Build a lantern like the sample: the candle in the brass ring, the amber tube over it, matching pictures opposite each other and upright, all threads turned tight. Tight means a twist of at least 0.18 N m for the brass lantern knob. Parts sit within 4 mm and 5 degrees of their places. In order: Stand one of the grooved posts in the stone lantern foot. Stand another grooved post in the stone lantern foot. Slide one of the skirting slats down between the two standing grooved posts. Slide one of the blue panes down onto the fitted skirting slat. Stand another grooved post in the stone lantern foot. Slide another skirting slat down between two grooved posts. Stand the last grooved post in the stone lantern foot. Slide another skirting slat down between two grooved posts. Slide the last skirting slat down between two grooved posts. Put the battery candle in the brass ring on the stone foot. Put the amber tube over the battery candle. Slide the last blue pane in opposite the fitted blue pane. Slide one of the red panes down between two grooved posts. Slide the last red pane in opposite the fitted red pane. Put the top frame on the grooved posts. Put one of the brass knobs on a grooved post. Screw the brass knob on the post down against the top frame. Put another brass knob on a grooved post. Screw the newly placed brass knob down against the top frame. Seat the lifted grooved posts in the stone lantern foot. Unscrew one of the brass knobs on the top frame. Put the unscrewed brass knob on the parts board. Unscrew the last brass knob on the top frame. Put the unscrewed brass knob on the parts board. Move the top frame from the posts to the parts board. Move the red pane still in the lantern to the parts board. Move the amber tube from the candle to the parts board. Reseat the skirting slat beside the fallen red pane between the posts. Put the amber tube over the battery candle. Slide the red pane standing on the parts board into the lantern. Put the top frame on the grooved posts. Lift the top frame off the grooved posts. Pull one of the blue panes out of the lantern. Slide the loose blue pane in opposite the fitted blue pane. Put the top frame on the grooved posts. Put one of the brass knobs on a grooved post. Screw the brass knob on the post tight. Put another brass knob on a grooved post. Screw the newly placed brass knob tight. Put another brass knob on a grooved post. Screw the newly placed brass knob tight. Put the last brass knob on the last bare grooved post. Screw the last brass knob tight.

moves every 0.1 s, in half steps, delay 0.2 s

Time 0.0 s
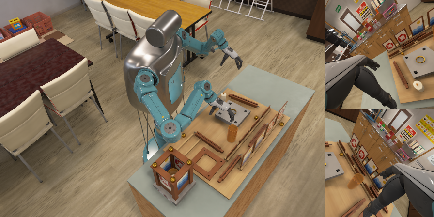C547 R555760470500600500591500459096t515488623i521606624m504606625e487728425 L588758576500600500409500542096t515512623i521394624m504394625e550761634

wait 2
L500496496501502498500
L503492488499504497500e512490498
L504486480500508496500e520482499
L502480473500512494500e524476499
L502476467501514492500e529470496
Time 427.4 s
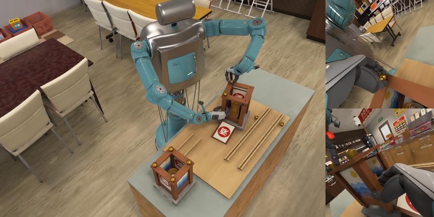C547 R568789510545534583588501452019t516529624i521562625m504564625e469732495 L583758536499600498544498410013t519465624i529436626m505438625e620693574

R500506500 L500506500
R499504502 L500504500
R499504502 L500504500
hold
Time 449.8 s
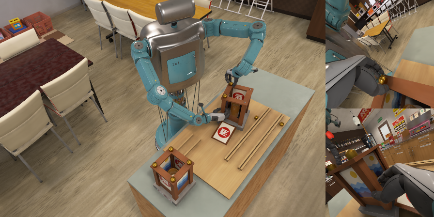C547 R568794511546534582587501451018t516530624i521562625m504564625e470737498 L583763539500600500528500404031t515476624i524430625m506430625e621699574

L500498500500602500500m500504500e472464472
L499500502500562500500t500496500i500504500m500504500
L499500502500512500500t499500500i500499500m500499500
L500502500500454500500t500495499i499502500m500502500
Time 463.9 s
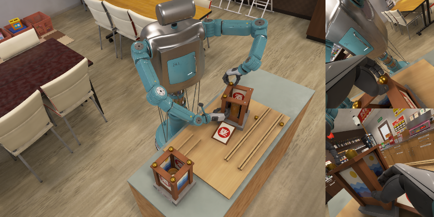C547 R568794511546534582587501451018t516529624i521562625m505563626e469737497 L583763539500600500578500437032t514476624i524430625m506429625e626701584

L498502499498612499500t501493499i500503500m500504499
L498500499500612500500t500495500i500505500m500505500e469484458
L497498501500610500500t500496500m500505500e469462464
L499498502501584498500i500505500m500504500
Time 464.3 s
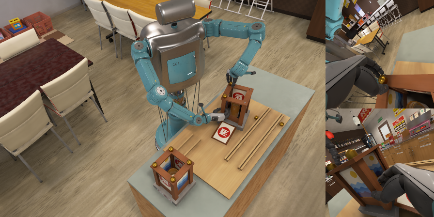C547 R568794511546534582587501451018t516529624i521562625m504563625e469737497 L583763539500600500507500400029t515474624i524431625m506430625e618698569

L500500500500538500500t500496499i500502499m500502499
L502502501500482500500t501490497i499504499m500504498
L502502501500430500500t501484495i499506498m500506497e511504511
L500500500500400500500
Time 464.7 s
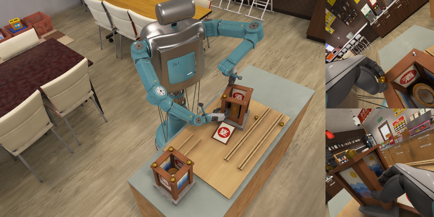C547 R568794511546534582587501451018t516529624i521562625m504563625e469737497 L583763539500600500451500413021t515471624i524436625m506435625e614693565

L500498500500390500500t501491498i500504499m500505499
L502498501500388500500t502490497m499506498e536514551
L502500501500388500500t502492498
L500500500500388500500i499503499
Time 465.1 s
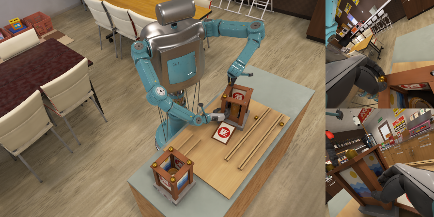C547 R568794511546534582587501451018t516529624i521562625m504563625e469737497 L583763539500600500512500401018t515468623i524437625m507435625e618695569

L500500500498390499500m500505498e539510582
L501500503498390499500t501491497i499504499m500506498
L499498502500388500500e530502598
L499498502499388502500t501490497
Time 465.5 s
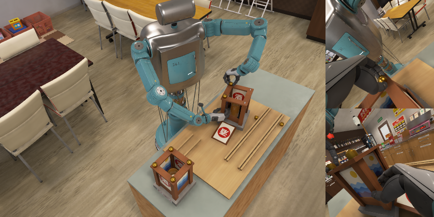C547 R568794511546534582587501451018t516529624i521562625m504563625e469737497 L583763539501600500581500441018t516469624i524437625m506435625e626698584

L499500502499390502500t501488497i499505499m500506498
L500500500500394500500t501489497i499504499e507504593
L500500500500402500500t501488497i499505499
L498500499499414502500t501486496i499506498m500507498
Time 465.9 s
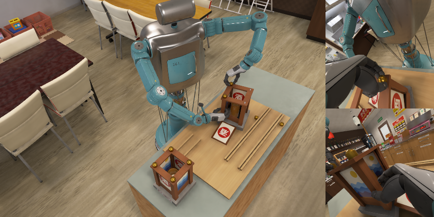C547 R568794511546534582587501451018t516529624i521562625m504563625e469737497 L583763539500600500598500519018t515469624i523437625m506435625e631699605

L497498501499448502500t501485496
Lm499508497
L501500498500496500500t501488497i500505499m499507498
Rt503520494i499487496 Lt501491497i500503499m500505498
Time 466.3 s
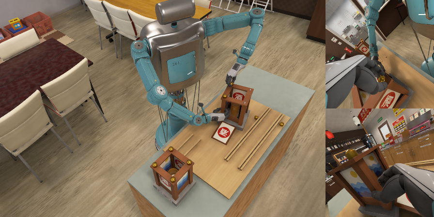C547 R568794511546534582587501451018t516529624i521562625m504563625e470737498 L583763539500600500571500570017t515469624i523437625m507435625e631700618

Lt501492498
Lt501494499i500502500m500503499
L500500500500502500500t500498500i500501500m499501500
L500500500500512500500t499500500i500499500m499500500
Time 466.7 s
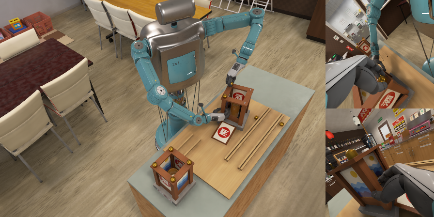C547 R568794511546534582587501451018t516529624i520562625m504563625e470737498 L583763539500600500570500571018t515469624i524437625m507435625e631700618

L500500500501544498500t500501500m500499500e504506474
L500502500501576498500t500501500i500498500m500498500
L501500498502598501500t500502500i500498500m500497500
L501498498501608503500t500506500i500495500m500495500
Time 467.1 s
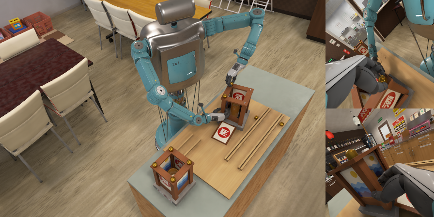C547 R568794511546534582587501451018t516529624i520562625m504563625e469737497 L583763539501600500579499561021t515471624i524436625m506435625e631701616

L498500499499610502500i500495500
L498500499498610499500
L501500498498612499500e472490401
L501500498501612498500
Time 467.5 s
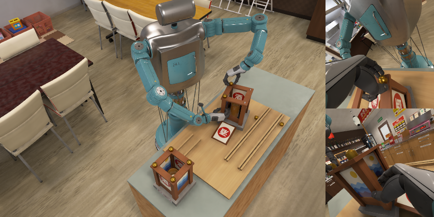C547 R568794511546534582587501451018t516529624i520562625m504563625e469737497 L583763539500600501600500500028t515474625i524432625m506431625e630701598

L498500499501612498500e462486412
L498502499501612498500t500498500m501501500e461486424
L500500500500610500500t501496500
L500500500500610500500t500498500e468490451
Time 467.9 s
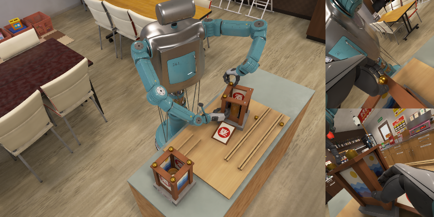C547 R568794511546534582587501451018t516529624i520562625m504563625e469737497 L583763539500600500560500420033t515477624i524430625m506429625e624700578

L498500499498610499500t500495500i500504500m500505500e469476460
L497500501498610499500t500496500e471462469
L499500502501576498500t500496500i500504500m500505500
Li500504500m500503500
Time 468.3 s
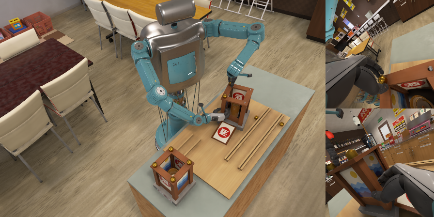C547 R568794511546534582587501451018t516529624i520562625m504563625e469737497 L583763538500600500483500401028t515474625i524430625m507431625e616696567

L500500500500472500500t500496499i499501500m500502499
L500500500499422502500t501492497i499502499m499503498e515506517
L502500501499394502500t501493498
L502500501500388500500t501492498i500503499m500502499e528510537
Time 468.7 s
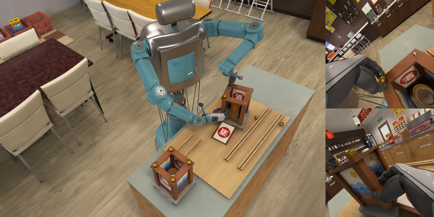C547 R568794511546534582587501451018t516529624i520562625m504563625e469737497 L583763539501600500459500409021t515471625i524435625m507435625e614694565

L502500501500388500500t502491498i500504499m500503499
L502498501500388500500t502489497i499505499
Rt502520493m501493497 L501498503500388500500t503488497i499506499m500504499
L501500503500388500500t503487496i499507498m500505498
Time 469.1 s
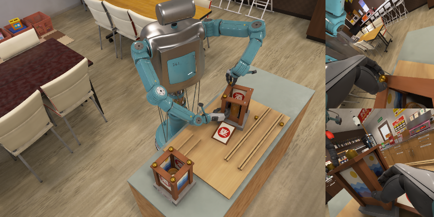C547 R568794511546534582587501451018t516529624i520562625m504563625e469737497 L583763538500600500536500407018t514468624i524434625m506436624e620696573

L501500503499388502500t503487496e536506596
L501500503499388502500t503486496i499508498m500507498
L501498503500388500500
Re501500498 L499498502500388500500e515504605
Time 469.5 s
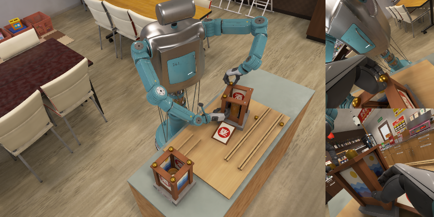C547 R568794511546534582587501451018t515530624i520562625m505564625e469737497 L583763539501600500593499462017t514468624i524435625m506437624e628698590

L499500504499394502500
L499500504497402501500t503488496i499507498m499504498
L497500501497420501500t502492498i499504499m500503499
L497498501499458502500t500498500i500501500m500501500
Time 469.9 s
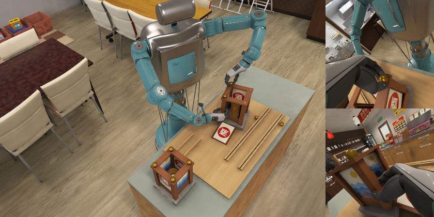C547 R568794511546534582587501451018t515530624i520562625m505564625e469737497 L584763539501600501591499541017t514468624i524435625m507437624e631699610

L498500499500500500500t500501500i500499500m500499500
L500500500501548498500t500501500i500499500m500499500
Re500502500 L500500500500582500500t500502500i500498500m500498500e503506443
L501500498499600502500t500502500i500497500m500497500
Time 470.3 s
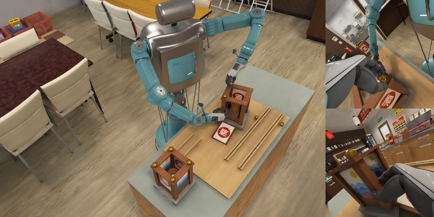C547 R568794511546534582587501451018t515530624i520562625m505564625e469737497 L583763539500600500573500568019t514469624i524434625m506437625e631701617

L499500497500608500500t500507500i500495500m500494500
L498500499500612500500m500494500
L498500499500612500500t501505500i500498500e477494394
L500500500500612500500m500499500
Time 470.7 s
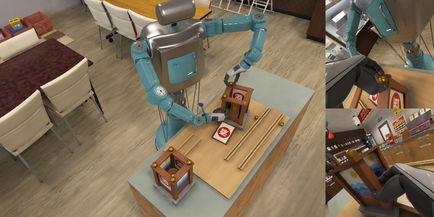C547 R568794511546534582587501451018t515530624i520562625m505564625e469737497 L584763539500600500600500507026t514472624i524431625m506433625e631702602

L501500498500612500500i500501500e466492407
L498502499501612498500e462484416
L498500499499612497500t500498500i500502500
L500500500498610499500t500497500i499501500e462486438
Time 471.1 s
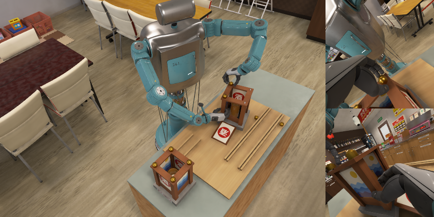C547 R568794511546534582587501451018t515530624i520562625m505564625e469737497 L583763539499600500573501431033t515477624i524429625m506429625e625701582

L500500500500610500500t500493499i499503500m500502500
L500500500500610500500t500497500i500504500m500503500e467470459
L497500501500606500500t500497500i500504500m500504500e472464472
L499498502501568498500t500498500i500504500m500504500
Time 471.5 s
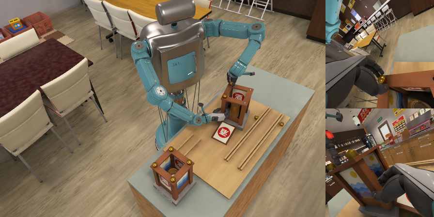C547 R568794511546534582587501451018t515530624i520562625m505564625e469737497 L583763539500600500499500400029t515474624i523430625m506430625e618698569

L500500500500518500500t500498500i500503500m500504500
L500500500500460500500t500499500i500501500m500500501
L500500500500414500500t500493498i500503499m500503499e518510520
L500500500498392499500t501486496i499506498m500506497
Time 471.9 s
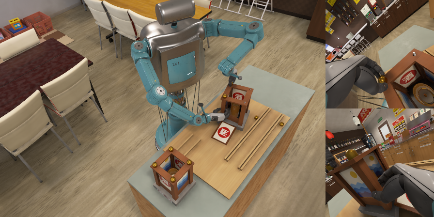C547 R568794511546534582587501451018t515530624i520562625m505564625e469737497 L583763539500600500452500412022t515471624i524435625m506434625e614693565

L502500501500388500500t502485496i499507498m500507497e530510540
L502500501499388502500t502486496i499508498m500507497
L502500501500388500500
L502500501500390500500
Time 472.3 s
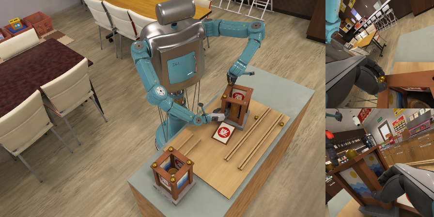C547 R568794511546534582587501451018t515530624i520562625m505564625e469737497 L583763539500600500520500402018t515469623i524436625m506435624e619696570

L502500501500390500500t503486496
L499500502500390500500e534504595
L499500502500390500500
L499500502500390500500e523502601
